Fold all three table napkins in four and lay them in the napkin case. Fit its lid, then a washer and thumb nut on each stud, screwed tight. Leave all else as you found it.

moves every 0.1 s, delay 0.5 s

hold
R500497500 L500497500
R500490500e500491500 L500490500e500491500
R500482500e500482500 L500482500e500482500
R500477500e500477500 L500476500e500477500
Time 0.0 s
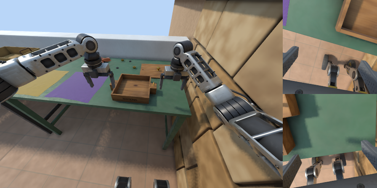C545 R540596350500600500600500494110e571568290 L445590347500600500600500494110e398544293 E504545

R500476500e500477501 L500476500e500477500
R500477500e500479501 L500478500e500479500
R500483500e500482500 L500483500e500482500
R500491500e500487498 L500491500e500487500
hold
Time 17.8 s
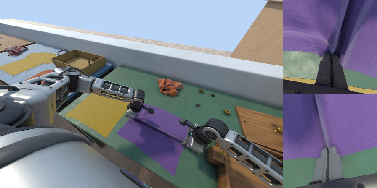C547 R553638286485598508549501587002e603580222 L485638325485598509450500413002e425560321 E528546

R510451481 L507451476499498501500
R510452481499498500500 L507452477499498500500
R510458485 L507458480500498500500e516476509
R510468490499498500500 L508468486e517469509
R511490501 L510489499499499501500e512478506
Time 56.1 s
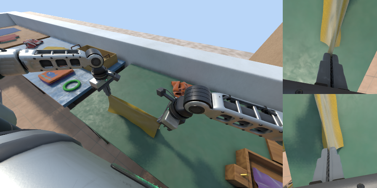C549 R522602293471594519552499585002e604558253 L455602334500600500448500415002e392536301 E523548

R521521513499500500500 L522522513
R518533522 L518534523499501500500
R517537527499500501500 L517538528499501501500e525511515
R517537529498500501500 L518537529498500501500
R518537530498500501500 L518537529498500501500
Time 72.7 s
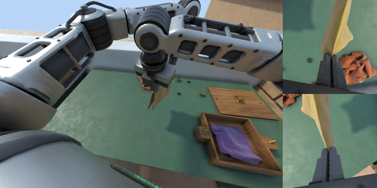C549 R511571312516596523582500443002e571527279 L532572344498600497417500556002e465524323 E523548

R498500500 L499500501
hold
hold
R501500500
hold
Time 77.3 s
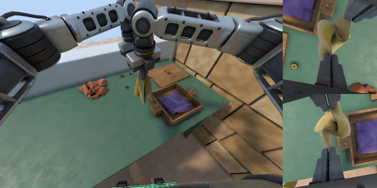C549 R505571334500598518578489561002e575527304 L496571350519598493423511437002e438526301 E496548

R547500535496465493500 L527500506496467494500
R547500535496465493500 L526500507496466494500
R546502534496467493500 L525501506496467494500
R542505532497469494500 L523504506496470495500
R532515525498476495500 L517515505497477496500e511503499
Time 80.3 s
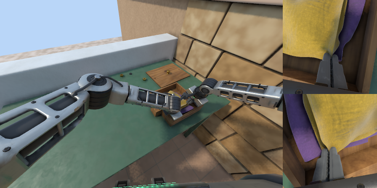C549 R576633342501596528455475586002e613550273 L544632325527589538544524413002e464555295 E496548

hold
hold
hold
R501499499499500499500 L501500499499500500500
R502499497497500498500 L502499497497500499500
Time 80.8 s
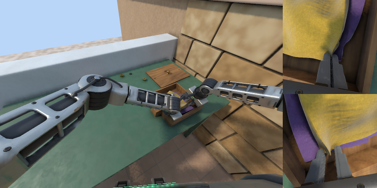C549 R576634342501596528455476586018e613550273 L544633325527589538544524413002e463555295 E496548

R504499492492500496500 L504499492492500496500
R506498488488500494500 L506498487487500493500
R506492488487500493500 L506491487487500493500
R506483489489500494500 L506483490490500495500
R503471493494500497500 L504471494494500497500e493485506
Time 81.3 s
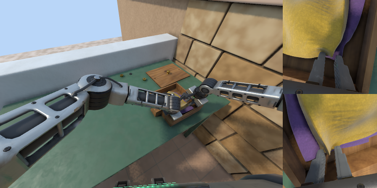C549 R577633342502597526455478587018e613550274 L544632324527589536544522413018e463555295 E496548

R501462498498500499500 L501462498e493478508
R500466500 L499466500e494481506
R500477500 L500477500e496488503
R500488500 L501489500e499494501
L500497500e501497501
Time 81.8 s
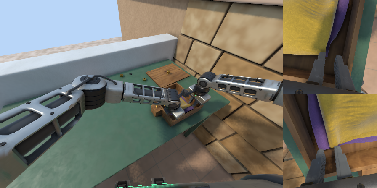C549 R579626336512599507454499589018e612547276 L547625318536591519545500411018e459554296 E496548

hold
hold
R500497500 L500497500
R500493500 L500493500
R500489500 L500489500
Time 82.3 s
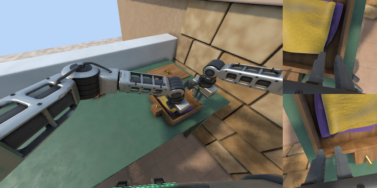C549 R579614336512599507454499589018e614543275 L547614318536591519546500411018e457547298 E496548

R500488500 L500488500
R501489500 L500489500
R500492501 L500492501
R500496501 L500496501
R500499500 L500499500
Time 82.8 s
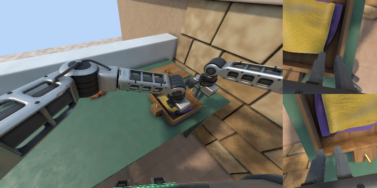C549 R579611336512599507454499589018e614542275 L547610318536591519545500411018e457545299 E496548

hold
hold
B500500501
B502500509
B504500523
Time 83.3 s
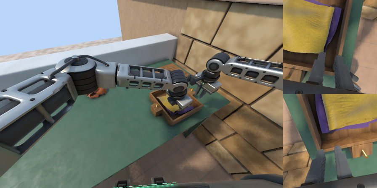C549 R580608336512599507454499589018e614541274 L547607318536591519546500411018e457544299 E496548

R499500501 L499500501 B507500538
R498500501 L498500501 B510500551
B512501561
R499500501 B513501567
B513501569
L500500500 B512501566
R500500500 B511501559
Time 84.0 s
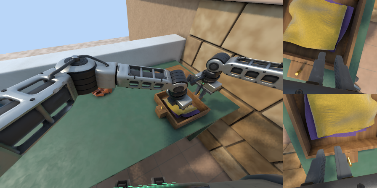C549 R579608336512599507454499589018e614541275 L547607319536591519546500411018e456544299 E496548

B509500548
B506500535
R502500499 L501500499 B504500520
hold
R501500499 L501500499
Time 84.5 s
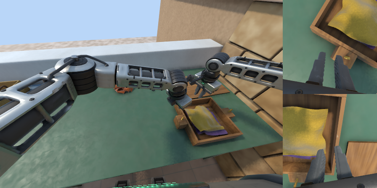C549 R579608336512599507454500589018e614541275 L547607319536591519546500411018e456544299 E496548

hold
hold
hold
hold
hold
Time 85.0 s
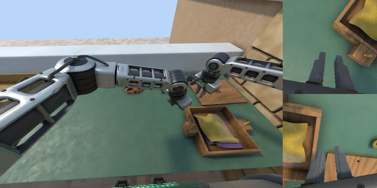C549 R579608336512599507454500589018e614541274 L547607318536591519545500411018e456544299 E496548

R495500502500502501514 L494500500501504501526
R489500504501506503500 L485500501503509502500
R480500508501511506500 L472500503505517505500
R471500512502515509500 L460501504507525507500
R461500516502519512500 L451501505508530508500
R455499519502523514500 L446501505508533509500e458487501
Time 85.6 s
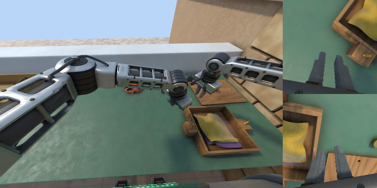C549 R579608337512599507455499589023e614541275 L546607318536591518543501410035e455544299 E496548

R453499521503525515500e483505518 L445500506509535510500
R453499521503525515500e483505516 L445500506510535509500
R452498521503526515500 L444500506509535509500
R452500521503526515500 L444501506509535510500
R453499522503525515500 L445501506510535510500
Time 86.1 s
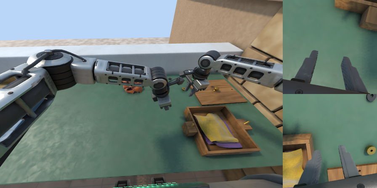C549 R561607344496600509486491599032e608544282 L524607320532594514497516401044e437539301 E496548

R453499521503525515500 L445501506510535510500
R454499521503525514500 L445500506509535510500
R455501521503524514500 L445500506509535510500
R459507520503521512500e475510512 L445500507510535509500e466491478
R463514518502516510500 L444500507509535509500e467491475
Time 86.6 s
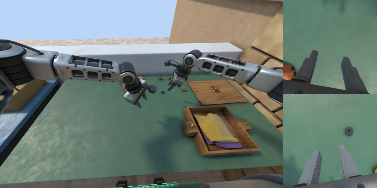C549 R535607355475594521537489592032e597550291 L493607324524596513434526429044e414533296 E496548

R468523515501510506500 L445500507509535510500e469495474
R473531512501506503500 L446501507510534510500e473497474
R478531510 L450501506509532509500
R484529507 L456500506508529508500
R490520505 L469499505506521506500
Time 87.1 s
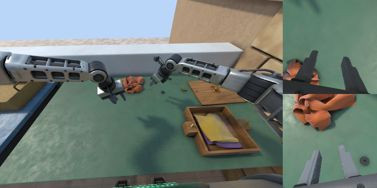C549 R511610367465586538572498570032e584556297 L462607327517597517402519490044e394529284 E496548

R494512503 L481500503503513504500
R498505502 L491500501501506502500
hold
hold
hold
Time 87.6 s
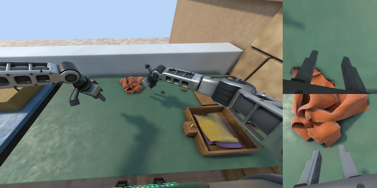C549 R500625372465585540575500566032e570563300 L438607331514596524410502544044e382529271 E496548

R498506502
R496513505
R493521509
R492526511
R494524508
R497517504
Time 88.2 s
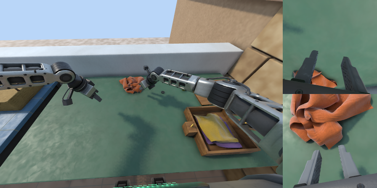C549 R499626372465585541575499566032e567564300 L435607331513596524413500549044e381529269 E496548

R499510502
R500506500
hold
R500501500
hold
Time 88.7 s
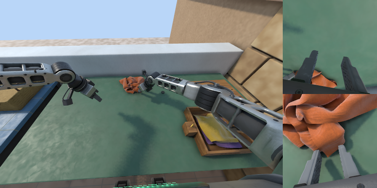C549 R496638376465585540575500566032e556569299 L435607331513596524413500549044e381529269 E496548

hold
R500501500500500500493
hold
R501501501500500500493
hold
R501501501500500500493 L500500501
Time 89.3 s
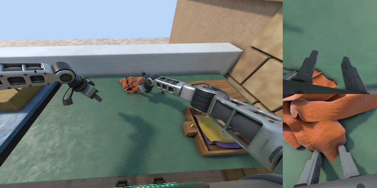C549 R496640377465584541575500566032e554570299 L435607331513596524413500549044e381529269 E496548

hold
R500501500500501500496
hold
R500501500500500500497 L500500500
hold
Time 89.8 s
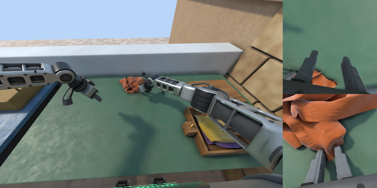C549 R496640377465584540575500566011e555570299 L435607331513596524413500549044e381529269 E496548

hold
hold
hold
R500501500500500500504
hold
